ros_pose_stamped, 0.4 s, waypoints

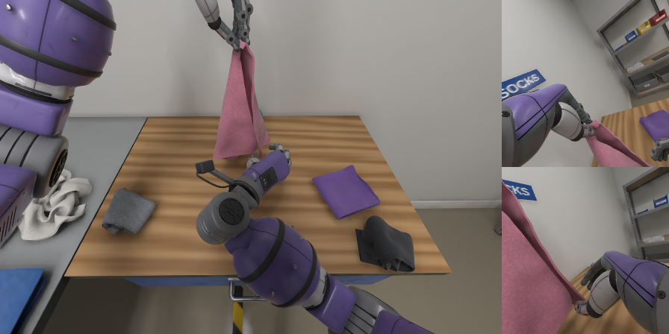R 506 -33 948, 86 7 -51, 24 -93 28, 30, tips 15 25 124, 21 69 125, 4 69 125, -12 70 121. L 568 18 1177, 18 -38 -91, -39 82 -42, 0, tips 17 -37 125, 21 -51 126, 4 -49 123, -12 -47 120. Base. Head 0 50. Camera 166 0 1302, 64 0 -77, 0 -100 0
right_pose: {position: {x: 0.5060, y: -0.0326, z: 0.9484}, orientation: {x: 0.850, y: 0.178, z: 0.492, w: 0.060}}
right_gripper: {position: 0.0297}
right_thumb: {thumb_x: 0.0152, thumb_y: 0.0246, thumb_z: 0.1242}
right_index: {index_x: 0.0211, index_y: 0.0694, index_z: 0.1254}
right_middle: {middle_x: 0.0040, middle_y: 0.0692, middle_z: 0.1254}
right_ring: {ring_x: -0.0124, ring_y: 0.0699, ring_z: 0.1212}
left_pose: {position: {x: 0.5684, y: 0.0179, z: 1.1773}, orientation: {x: -0.218, y: 0.952, z: -0.210, w: 0.047}}
left_gripper: {position: 0.0000}
left_thumb: {thumb_x: 0.0168, thumb_y: -0.0372, thumb_z: 0.1254}
left_index: {index_x: 0.0215, index_y: -0.0514, index_z: 0.1260}
left_middle: {middle_x: 0.0041, middle_y: -0.0488, middle_z: 0.1235}
left_ring: {ring_x: -0.0122, ring_y: -0.0469, ring_z: 0.1197}
base: {forward: 0.0000, left: 0.0000, turn_left: 0.000}
head: {pan: -0.001, tilt: 0.871}

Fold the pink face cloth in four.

right_pose: {position: {x: 0.5189, y: -0.0315, z: 0.9402}, orientation: {x: 0.850, y: 0.178, z: 0.491, w: 0.060}}
right_gripper: {position: 0.0299}
right_thumb: {thumb_x: 0.0153, thumb_y: 0.0243, thumb_z: 0.1243}
left_pose: {position: {x: 0.5683, y: 0.0179, z: 1.1775}, orientation: {x: -0.217, y: 0.952, z: -0.210, w: 0.047}}
left_thumb: {thumb_x: 0.0190, thumb_y: -0.0685, thumb_z: 0.1109}
left_index: {index_x: 0.0190, index_y: -0.0311, index_z: 0.1165}
left_middle: {middle_x: 0.0049, middle_y: -0.0442, middle_z: 0.1216}
left_ring: {ring_x: -0.0122, ring_y: -0.0468, ring_z: 0.1197}
head: {pan: -0.002, tilt: 0.868}
